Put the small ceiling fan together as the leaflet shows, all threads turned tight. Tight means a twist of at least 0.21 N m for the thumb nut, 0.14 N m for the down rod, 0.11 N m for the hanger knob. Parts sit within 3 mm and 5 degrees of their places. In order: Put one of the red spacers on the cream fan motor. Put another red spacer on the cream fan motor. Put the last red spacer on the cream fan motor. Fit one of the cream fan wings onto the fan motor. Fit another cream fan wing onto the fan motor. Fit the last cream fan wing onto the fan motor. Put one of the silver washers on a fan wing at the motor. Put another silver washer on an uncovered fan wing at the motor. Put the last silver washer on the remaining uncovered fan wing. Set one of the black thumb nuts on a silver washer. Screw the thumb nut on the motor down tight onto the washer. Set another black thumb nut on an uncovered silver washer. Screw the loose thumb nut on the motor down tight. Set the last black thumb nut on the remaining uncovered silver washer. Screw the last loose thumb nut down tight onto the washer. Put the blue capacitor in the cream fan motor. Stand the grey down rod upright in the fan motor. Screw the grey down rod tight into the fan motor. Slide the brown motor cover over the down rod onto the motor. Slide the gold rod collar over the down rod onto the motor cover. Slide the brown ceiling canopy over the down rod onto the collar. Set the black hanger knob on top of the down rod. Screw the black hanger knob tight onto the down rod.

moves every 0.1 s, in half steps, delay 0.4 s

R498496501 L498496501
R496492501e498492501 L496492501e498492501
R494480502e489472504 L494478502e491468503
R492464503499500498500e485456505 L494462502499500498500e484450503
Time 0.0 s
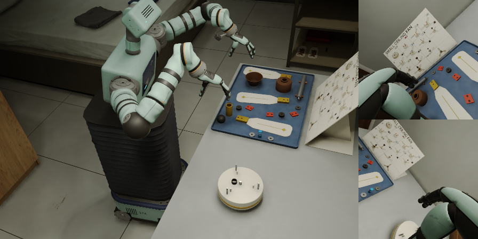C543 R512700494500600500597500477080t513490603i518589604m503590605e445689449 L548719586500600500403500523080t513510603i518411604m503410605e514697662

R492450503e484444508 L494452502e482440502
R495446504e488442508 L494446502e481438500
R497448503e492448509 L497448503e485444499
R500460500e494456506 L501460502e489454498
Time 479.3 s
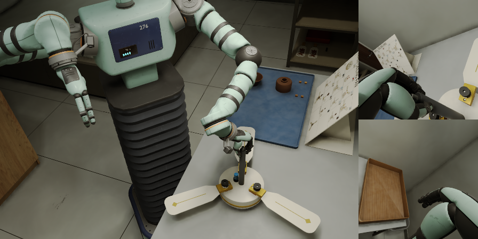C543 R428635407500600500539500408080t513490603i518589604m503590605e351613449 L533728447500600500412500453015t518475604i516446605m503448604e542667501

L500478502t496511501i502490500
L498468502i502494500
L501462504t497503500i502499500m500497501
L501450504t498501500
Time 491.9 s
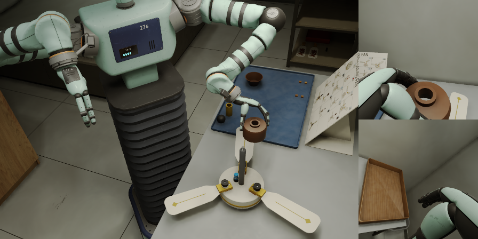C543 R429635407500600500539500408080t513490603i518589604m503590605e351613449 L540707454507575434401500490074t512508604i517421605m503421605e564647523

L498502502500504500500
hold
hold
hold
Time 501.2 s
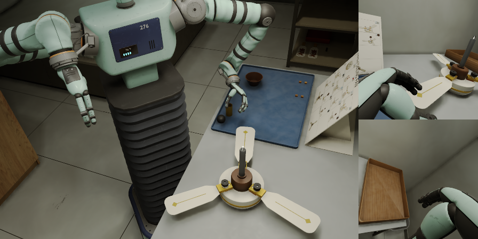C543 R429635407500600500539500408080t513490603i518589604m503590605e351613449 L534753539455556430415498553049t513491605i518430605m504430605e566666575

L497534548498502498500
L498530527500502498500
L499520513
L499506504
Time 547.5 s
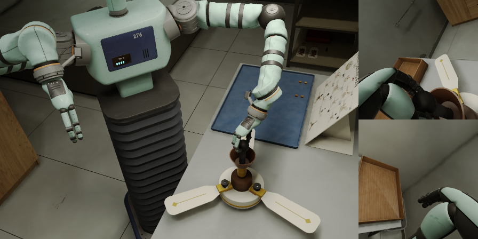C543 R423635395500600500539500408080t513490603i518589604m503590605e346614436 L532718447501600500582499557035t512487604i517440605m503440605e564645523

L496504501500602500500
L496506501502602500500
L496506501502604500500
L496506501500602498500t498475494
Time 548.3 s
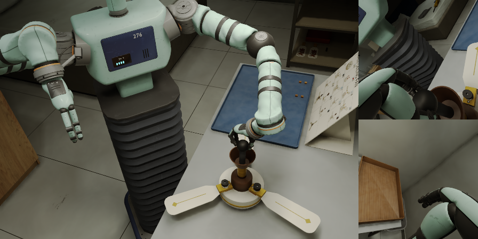C543 R424635395500600500539500408080t513490603i518589604m503590605e346614436 L532718447500600499561500421034t516486604i518439605m504440605e549654495

L496504499502604498500e492502494
L494504499500602500500e503500503
L494506499500602500500t497484497i499513498m500507499
L494506501500602500500t500495499i499505499m500503499e520518526
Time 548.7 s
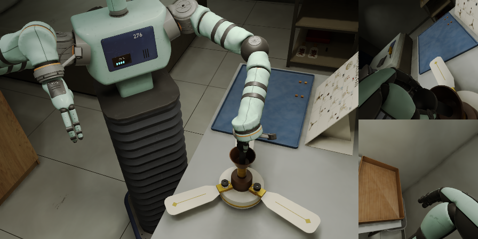C543 R424635395500600500539500408080t513490603i518589604m503590605e346614436 L532718447500600500489500401034t516485604i518437606m503439605e544653490

L494504501500594502500t502501500i499500500m500501500
L494504501500560500500t502502500i499500500m500500499
L494504501500522500500t500503500i500499500m501500500
Lt500504500m500499500
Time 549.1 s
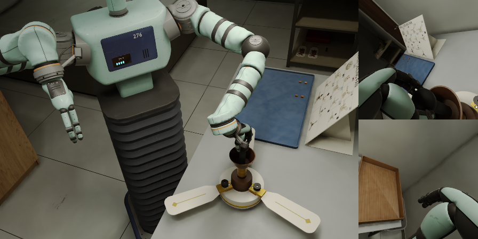C543 R424635395500600500539500408080t513490603i518589604m503590605e346614436 L532719447500600500423500437035t514484604i519436606m503437605e547654493

Lt499506500i500496500m500496500
Li500496500m500494500
L498496502t498503500i499496499m500494500
L503496503i499499499m500497500
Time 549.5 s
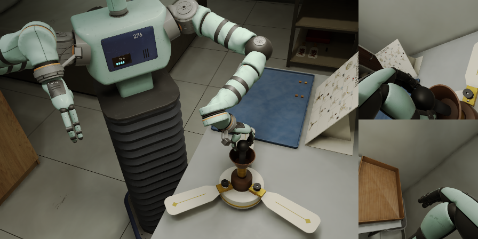C543 R424635394500600500539500408080t513490603i518589604m503590605e346614436 L532719447500600500409500459040t515487604i519433606m504435605e549657496

L507498505i499501500m500500501
L507498505500484500500m500501500
L505498503500446500500
L500496502500414500500
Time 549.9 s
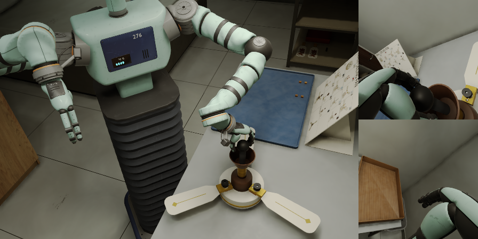C543 R423635394500600500539500408080t513490603i518589604m503590605e346614437 L531719447500600500409500459050t514491604i518429605m503429605e549657496

L500494500500400500500
L498494500500398500500
L498494502500400500500
L501494504500402500500
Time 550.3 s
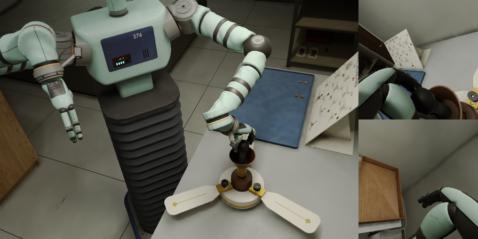C543 R424635395500600500539500408080t513490603i518589604m503590605e346614436 L533720447499600500430500429049t513491604i517430605m503430605e546652492

L501494506500402500500
L501496506500402500500
L501498504500400500500
L500498502500400500500e535514543
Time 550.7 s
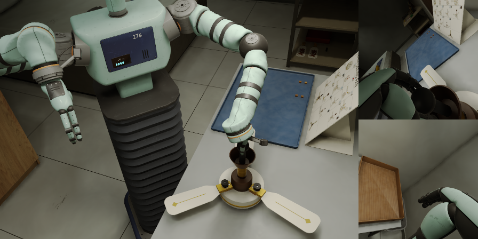C543 R423636394500600500539500408080t513490603i518589604m503590605e346614437 L532719446500600500500500400049t513491604i517430605m503430605e544648489

L500498502498402500500e544534558
L501498504498402500500e546540578
L501496506498400500500
L501496504498400500500
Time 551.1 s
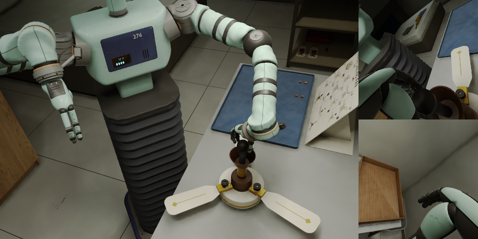C543 R423635394500600500539500408080t513490603i518589604m503590605e346614437 L532719447500600501569500428049t513491604i517430605m503430605e549649495

L499500504498402500500
L498498502498402500500t499495500i500504500m500504500
L498496502498400500500i500510500m500510500e524470568
L497496503498418500500t500495500i500510500m500510500
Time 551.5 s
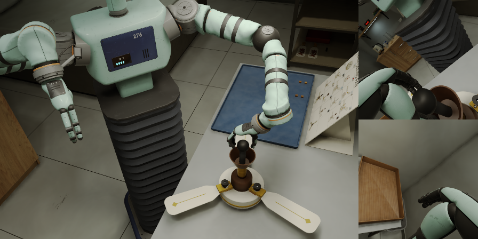C543 R424635394500600500539500408080t513490603i518589604m503590605e346614437 L533719447500600501600500496049t513491604i517430605m503430605e559654512

L497496503498460500500t500495500i501500500m500505500
L498498502498508500500i500498500m500498500
L498500502500560498500t500494500i500507499m500503499
L498500502500594498500t501485497i499514497m500507498
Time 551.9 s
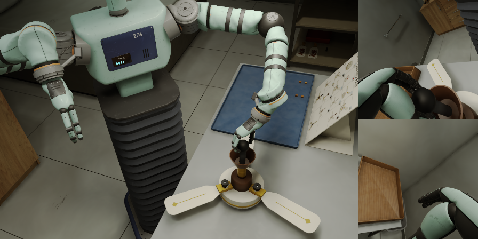C543 R424635395500600500539500408080t513490603i518589604m503590605e346614436 L533719447500600501578500563039t513487604i518436606m503436605e564648526

L498500502498608500500t501477494i499519495m500511497e472526422
L498500502498610500500
L498498500500608500500t501477494i499518496m501511497
L498496502500608498500
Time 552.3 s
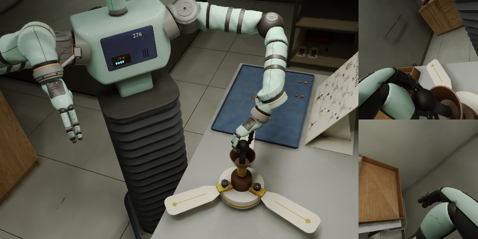C543 R424635395500600500539500408080t513490603i518589604m503590605e346614436 L533719447500600501594500533036t513485604i518436606m503437605e562652520

L498496502500608498500m501509497
L498498502500610498500e451496431
L498498502500610498500
L498496502500608498500
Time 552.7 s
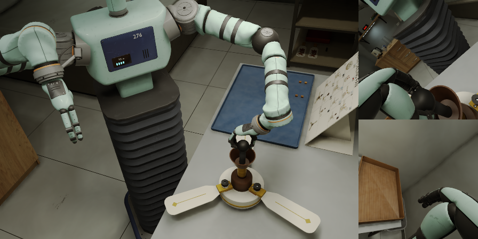C543 R424635394500600500539500408080t513490603i518589604m503590605e346614436 L533719447499600500589501454034t513485604i518438605m503438605e554656503

L498496500500608498500t500478494i500516496m501508498
L500498500500608498500e486490483
L500498502500608498500e496482493
L498496502500608498500t500480495i499515497e504486501
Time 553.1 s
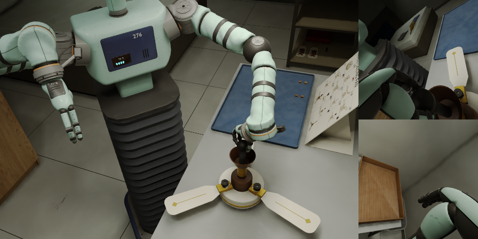C543 R423635394500600500539500408080t513490603i518589604m503590605e346614436 L532719447499600500528500404034t514485604i517438605m503439605e546655492

L498496502500608498500i499514497
L498498502500608500500t500488498i499509499m500505499
L498498502500608500500t500498500i500502500m500501500
L498496502500592500500t500501500i500499500m500499500
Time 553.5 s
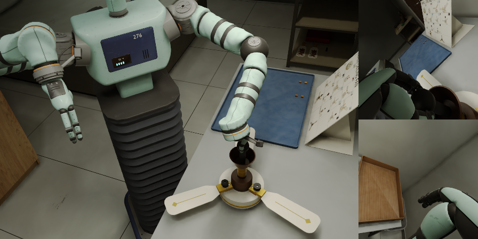C543 R423635394500600500539500408080t513490603i518589604m503590605e346614437 L533719447500600500449500414034t513485604i519438605m504439605e545652491

L500496502498550498500t500502500m500499500
Lt500502500i500499500m500498500
L498498500t499502500i500498500m500497500
Lt499506500i500493500m500493500
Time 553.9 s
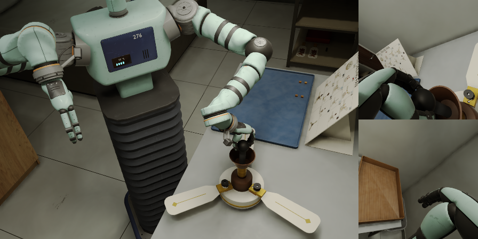C543 R423635394500600500539500408080t513490603i518589604m503590605e346614437 L532719447499600501404500473037t513486604i519437606m503437606e551661500

Lt499504500
Li499496500
L501498506
hold
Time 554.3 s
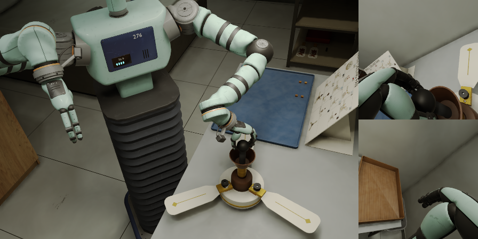C543 R423635394500600500539500408080t513490603i518589604m503590605e346614436 L532719447500600500402500479043t513489604i519434606m503434606e551663501

Lt500499500
hold
hold
L498496502500454502500
